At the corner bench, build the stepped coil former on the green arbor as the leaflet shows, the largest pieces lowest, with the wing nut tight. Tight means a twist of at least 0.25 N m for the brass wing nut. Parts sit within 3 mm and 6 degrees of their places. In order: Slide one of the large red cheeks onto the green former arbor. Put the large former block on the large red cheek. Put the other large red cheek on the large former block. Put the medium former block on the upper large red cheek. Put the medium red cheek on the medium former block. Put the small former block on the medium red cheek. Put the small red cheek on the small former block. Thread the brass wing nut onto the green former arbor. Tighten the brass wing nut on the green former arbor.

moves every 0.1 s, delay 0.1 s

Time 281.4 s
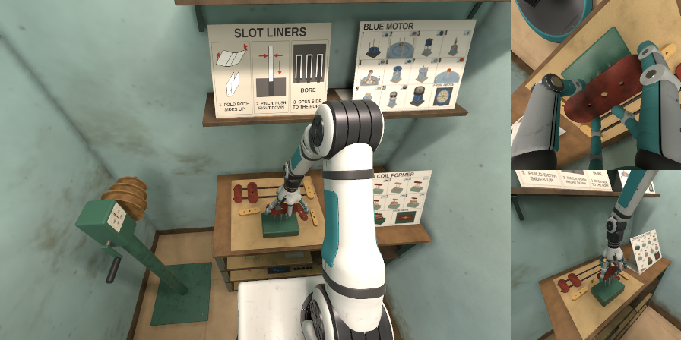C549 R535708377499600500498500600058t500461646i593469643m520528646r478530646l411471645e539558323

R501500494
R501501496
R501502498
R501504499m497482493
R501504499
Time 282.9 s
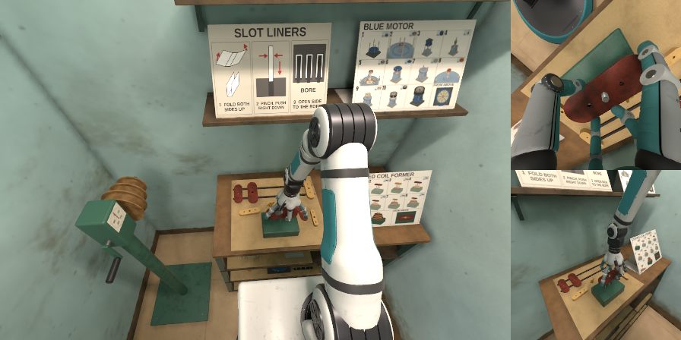C549 R535715375498600500497500600058t500461646i593469643m520528646r478530646l411471645e539562327

R501504499
R501504498
R501503498
hold
hold
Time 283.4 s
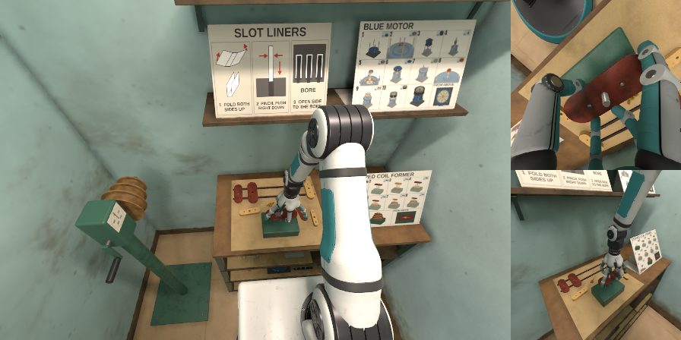C549 R535717375498600500497500600058t500461646i593469643m520528646r478530646l411471645e539564328

R501500498
R501507498
R501515498
R501519499
R501520499m499481494r505483494
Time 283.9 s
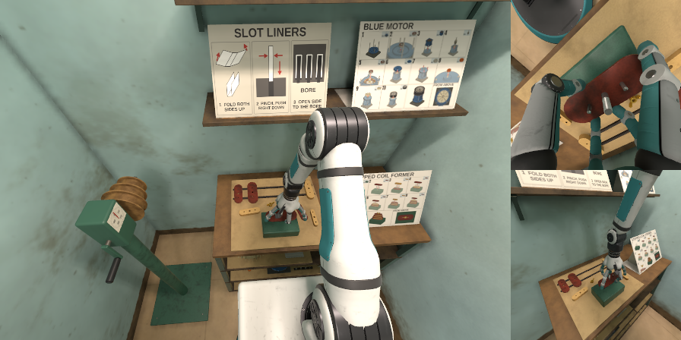C549 R535722375498600499497501600058t500461646i593469643m520528646r478530646l411471645e539568331

R500520498
R500519498
R501516498
R501513498
R501507498
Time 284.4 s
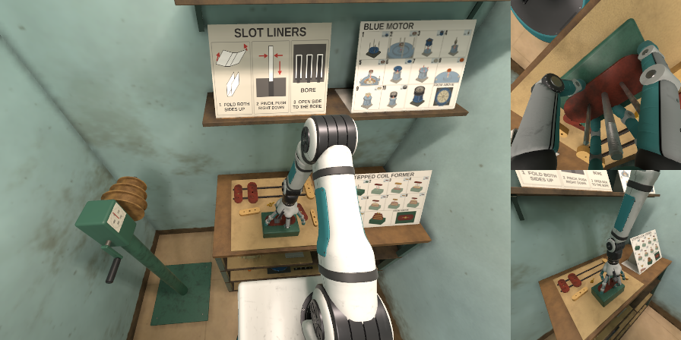C549 R535732375498600500497500600059t500461646i593469643m521528646r478530646l411471645e539575336

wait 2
Rt500511496i498501501m498491497r502491497
R501498498t500499500i500499500m500499500r500499500
Ri499500500m501500500r500501500
R501498499i499500500m501500500
R501497499t500499500m501500500r499500500
R501495499m501500500
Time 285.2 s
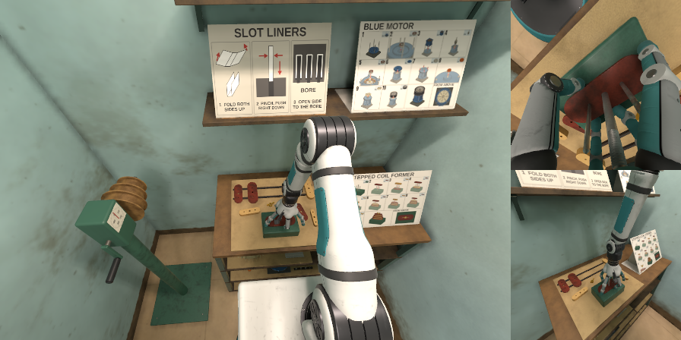C549 R535732375498600500497500600063t500459647i593469643m521530647r477532647l411471645e539575337

R500488499t500497500i501500500m503501500r498501500
R500478499t500498500i501500500r498501500
R501465499t500500499i504499498m502502500l496499498
R502455501500501500500t500501500i510497494m502503500r499501500l486495492
R507452507500505500500i514496491l484495491
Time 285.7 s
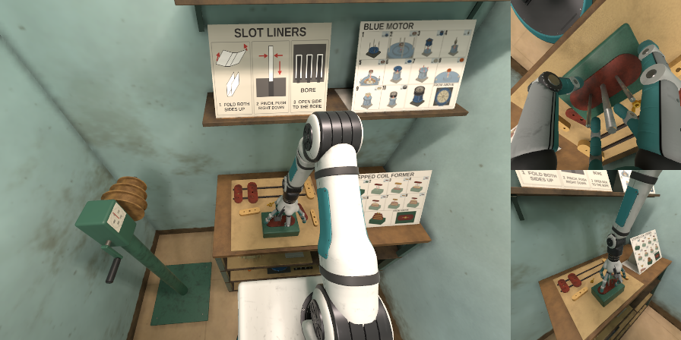C549 R535721375498600500497500600067t500457646i595468642m524532647r475533647l409471644e539564329

R513457516499510500500i513496490l487496492
R524478529499519500500i509498493l489496492
R532500541500528500500i506499495l492497493
R536516545499532500500
R535522544500532499500l497499497
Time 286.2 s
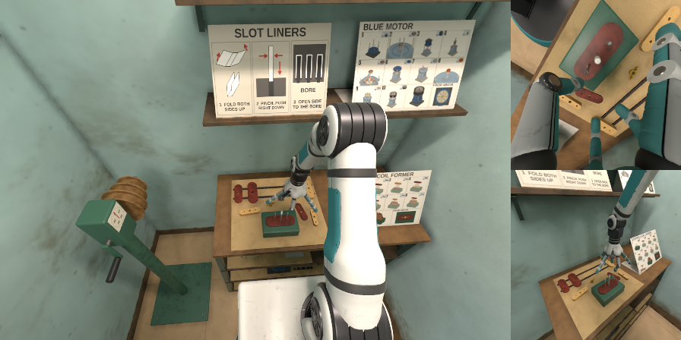C549 R546709390498600500530501595069t500458647i612464630m525534647r475534647l390464631e547566331

R534525542500532499500
R533525542501532499500l499500499
R533526542501532499500
R533526542501532499500
R530524539501532499500
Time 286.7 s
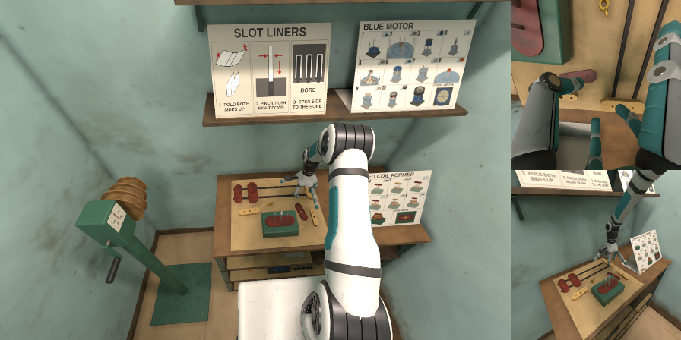C549 R562721410499600499575501566069t500458647i612464630m525534647r475534647l388464629e554585341

R527521534501532499500
R521516527501532499500
R516512520501530499500
R508506510501518499500
R502501502501506500500
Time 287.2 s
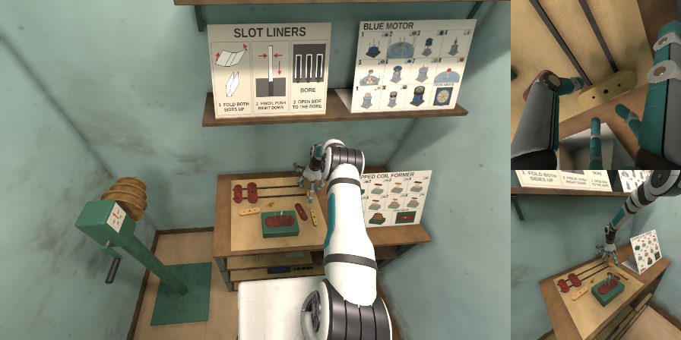C549 R576733428500600499600500509069t500458647i612464630m525534647r475534647l388464629e560610347

hold
R500499499
hold
R501500500t500502500m498498500r502499500
R505506503t500505500m496496500r504496500
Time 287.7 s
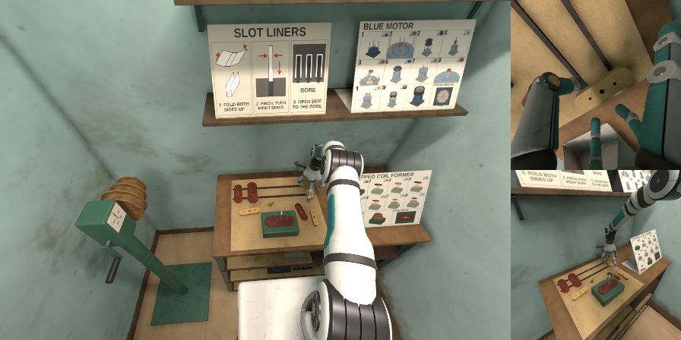C549 R576733428500600500600500507069t500458647i612464630m525534647r475534647l388464629e560610347

R508513506t500505500
R508519505t500505499m497496499r503496499l501500501
R505521503t500501500m499499500r501499500l499500500
R502519500m500499500r500499500
R500514499
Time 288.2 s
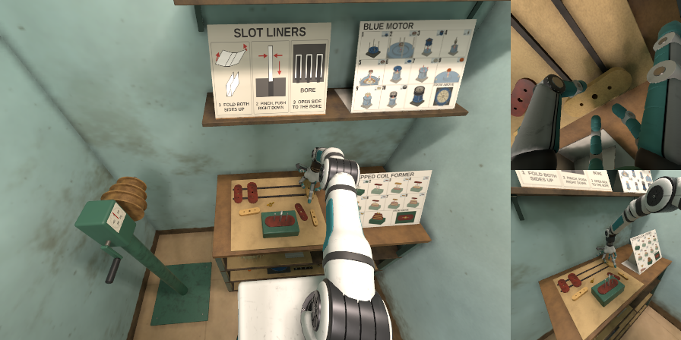C549 R579742430500600499600500507057t500463646i612464630m521530647r479530646l387463629e561623348

R500507499
R500501499
Rt500501500
hold
Rt500502500m499499500r501499500
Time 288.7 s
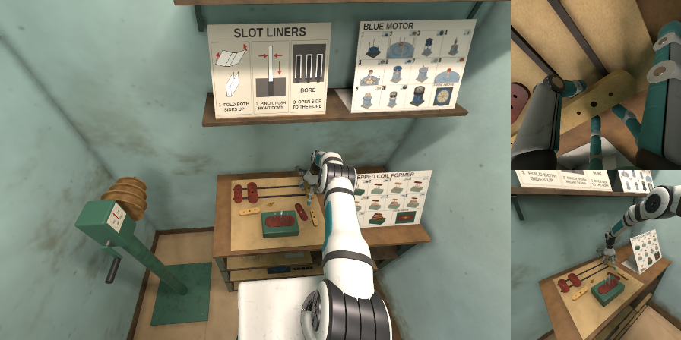C549 R579744431500600500600500507057t500464647i612464630m522529647r478529647l388464630e561624348

Rt500505500m497496500r503496500
Rt500505500
Rt500505500m497496500r503496500
Rt500505500m497496500r503496500
Rt500501500m497496500r503496500
Rt500502499m499499499r501499499
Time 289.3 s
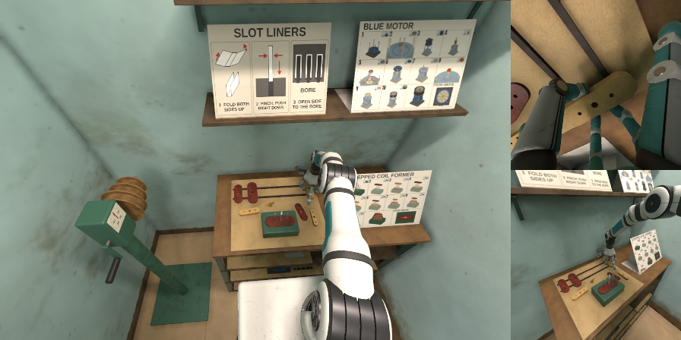C549 R579744431500600500600500507045t500469647i612464630m518524647r482524647l388464630e561624348

Rt500508496i499500501m497495497r503495497l500499500
Rt500515493i496501503m494491495r506491495l503501503
Rt500518492i494502505m492488494r508488494l506502505
R500497499t500516493i494502505l507503506
R500489498i494502505l506502505
R498480497500499500500i494502505m494487494r506488494l506502505
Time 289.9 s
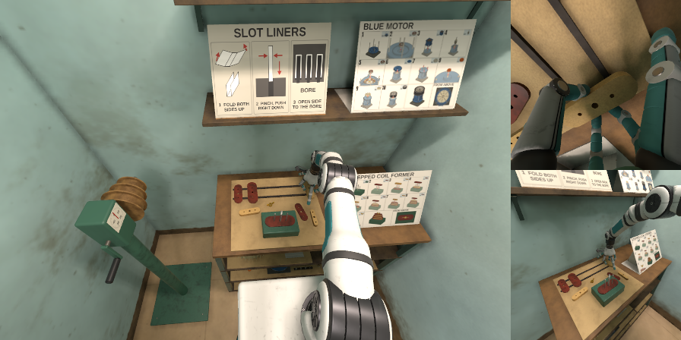C549 R579744430500600500600500507042t500471646i606466635m516524646r484524646l394466636e561624348

R492471490500491500500i494502504l506502504
R485466482500482500500i494502504m496488495r503488495l504501502
R477464473500477500500t500516493i495501503m499488496r501488496l502500501
R471467465500474500500i494502504r500488497l504501503
R468469462500473500500m500487496r499487496l506502504
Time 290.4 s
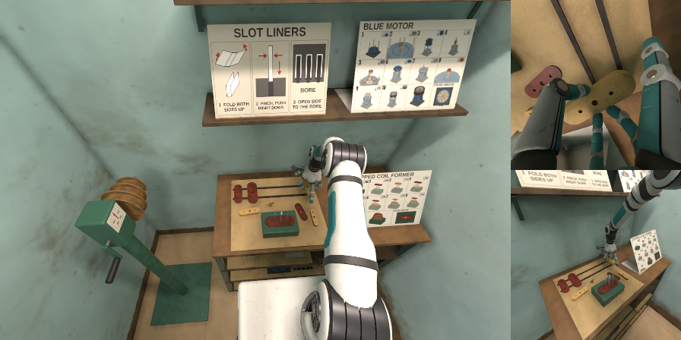C549 R569727420500600501592500539040t500471646i597469641m513523645r487523645l401468640e557595345

R468469462499473500500t500517492m500487496l503501502
R468469463499473500500m501487496l499500499
R468469463499473500500t500516492r499487496l499500499
R468470462499473500500
R467472461499473500500m502486496r498487496l502501501
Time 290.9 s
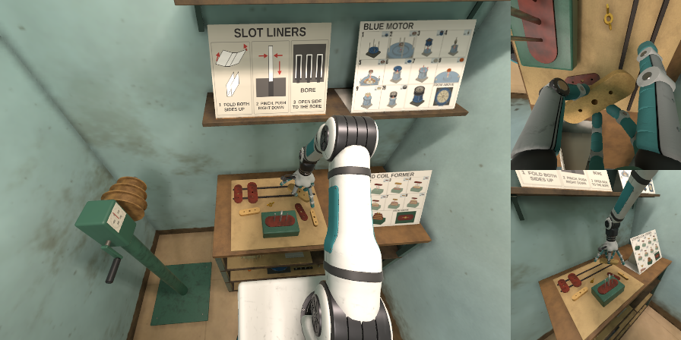C549 R554712402501600501566499575040t500470646i594470644m514523645r486523645l404469642e550575336

R466477460499474501500t500517492m503487496l503501501
R466483460499474501500
R468492462499473500500m503487496r497487496l503501502
R471499466499473500500m504487496r496487496l504501502
R477505473499473500500
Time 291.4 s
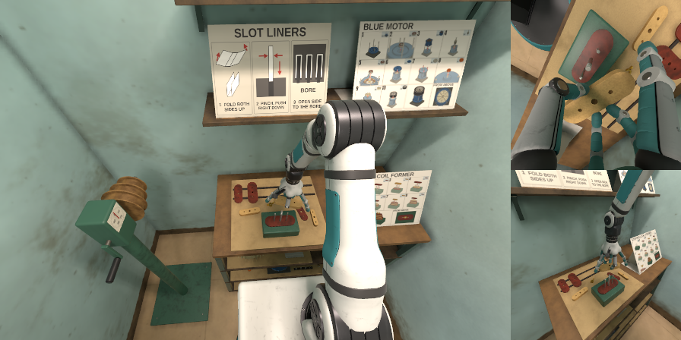C549 R535704380501600500517500599039t500470647i594470644m514522645r486522645l408470644e539557322

R484506481500475501500l502500500
R492504489500485501500
Rm505487497r495487497
hold
hold
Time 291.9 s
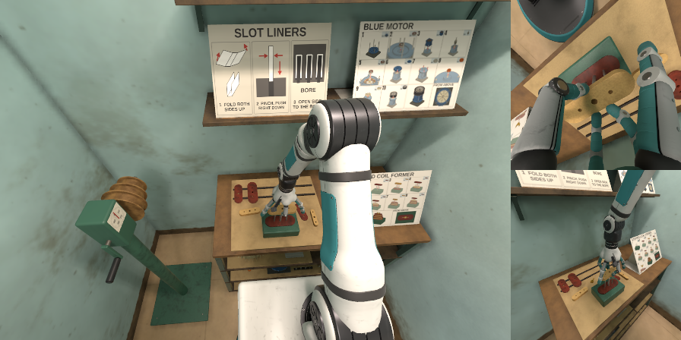C549 R530706375500600500493500600040t500470647i594470644m515522646r485522645l411471645e536557321

Rt500519491m503487495l501500501
hold
R501499498502499500500t500517492m500487494r500488495
R502498498503499501500
R502497497504500501500
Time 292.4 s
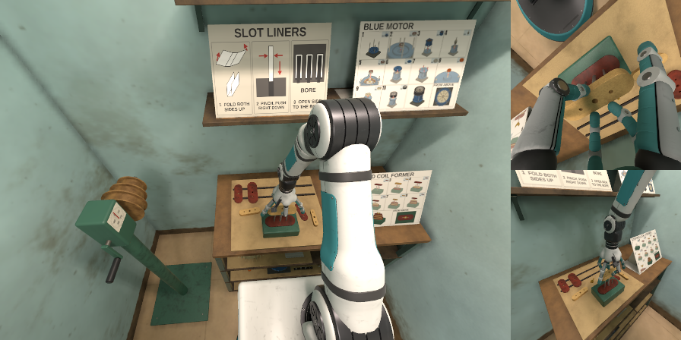C549 R530706375499600502492498600041t500471646i594470644m518522646r482521646l411471645e537556321

R501497498505500501500
R501497498505500501500
R501497498504500501500
R502498497504499501500t500516493m499487495r501488495
R501498498505499502500
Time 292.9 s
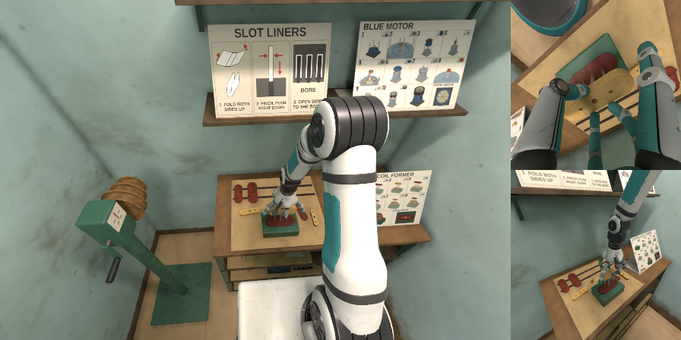C549 R530705375498599510492489599041t500471646i594470644m518522646r482521646l411471645e537554318

R501497498504500502500
R501497498504500501500m498487495r502488495
R501500498
R501503498
R501504499
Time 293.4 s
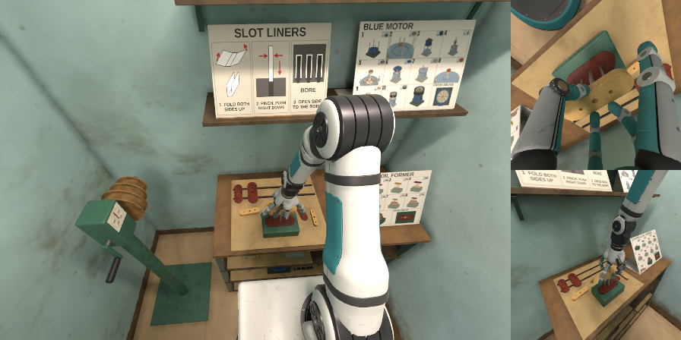C549 R530705374496599516492484598041t500472646i594470644m518522646r482522646l411471645e538553317

R501504499m497487494r503487494
R501504499
R501504499
R501504499
R501504499
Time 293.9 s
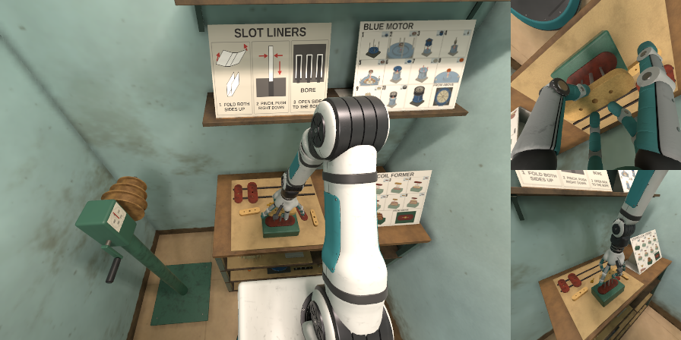C549 R530708374496599516492484598041t500472646i594470644m518522646r482522646l411471645e537555319

R501504499m496487494r504488494
R501504499
R501504499
R501504499
R501504499
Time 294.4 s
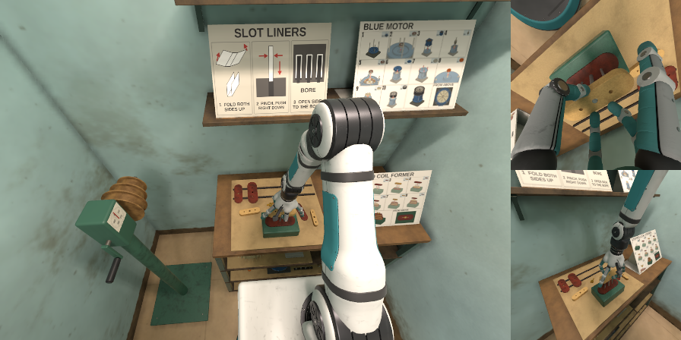C549 R530711374496599516492484598041t500472646i594470644m518522646r482522646l411471645e537556321

R501504499
R501504499t500515493m495488494r505488494
R501504500
hold
R501500499
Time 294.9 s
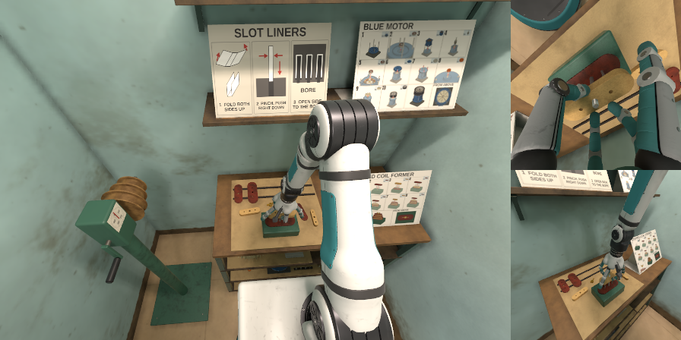C549 R530713374496599516492484598041t500472646i594470644m518522646r482521646l411471645e537558323

Rr506489494
hold
R501500500
R501507500m494489494r507489494
R501514499
R500519499
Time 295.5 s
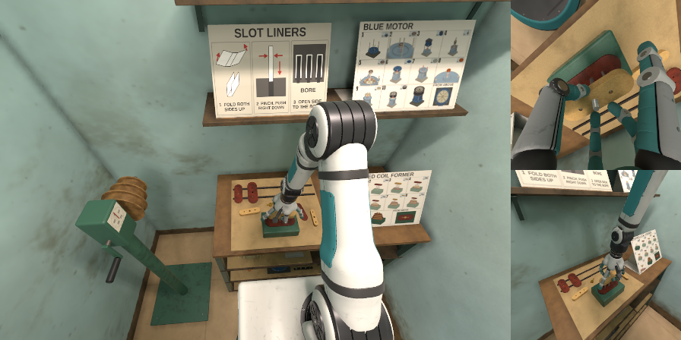C549 R530715374496599516492484598040t500472646i594470644m517522646r483522646l411471645e537559324

R501520500
R501520500
R501520499r503489495
R501516499
R501512499
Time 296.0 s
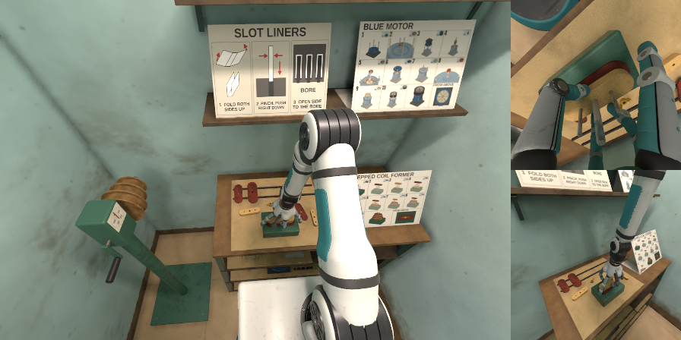C549 R530727374496599516492484598039t500472646i594470644m516522646r485522646l411471645e536569332

R501506499m497488495
hold
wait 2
Rt500510496m498492497r501493497
R501500499t500502499m500498499r500498499
Rt500499500m500501500r500501500
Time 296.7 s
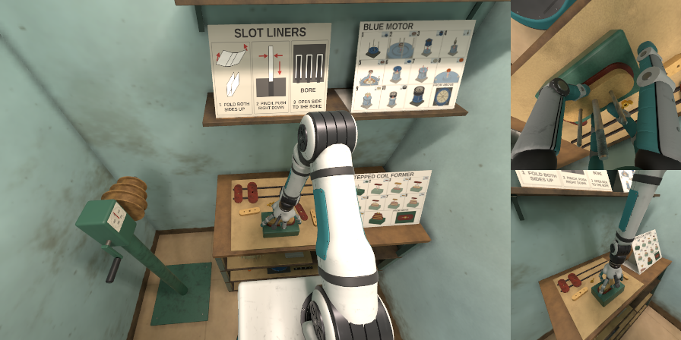C549 R530728374496599516492484598039t500471646i594470644m516522646r485522645l411471645e536570333

R501499499m501501500r499501500
Rt500499500
R500497499m501502500r499502500
R500488499t500497500m503503500r498503500
R501476499t500492500i508497495m505507501r495507501l490497495
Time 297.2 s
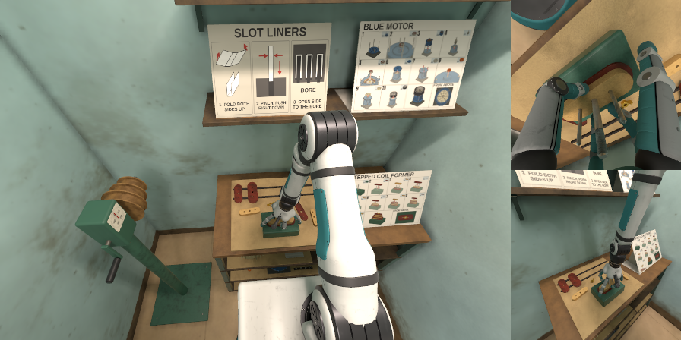C549 R530727374496599516492484598044t500468646i594470644m517524646r484524645l411471645e536568332

R501462499t500488500i511496493m507509501r492510501l487496492
R500453500500501500500t500488500m508511500r491511501l487496492
R494450509499507501500i506498495m507509500r493509500l487496491
R486454521498515501500i504499497r496505500l488496491
R477472536497522501500i504499496
